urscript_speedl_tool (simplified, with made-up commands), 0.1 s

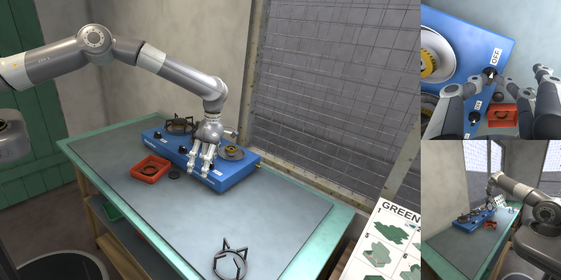R 21 536 810, -1 100 -4, -47 -4 -88, 13, tips 0 -19 176, 30 96 176, 0 18 179, -30 95 176. Base. Camera 1515, 2 48 88, 100 -5 0

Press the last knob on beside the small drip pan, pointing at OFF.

speedl(in_tool([0.000, 0.000, 0.010, 0.00, 0.00, 0.00]), a=5)
rq_move(255)
set_thumb([0.000, -0.145, 0.045])
set_index([0.000, 0.085, -0.046])
set_middle([0.000, 0.196, 0.080])
set_ring([0.000, 0.076, -0.040])
set_base([0.000, 0.000, 0.00])
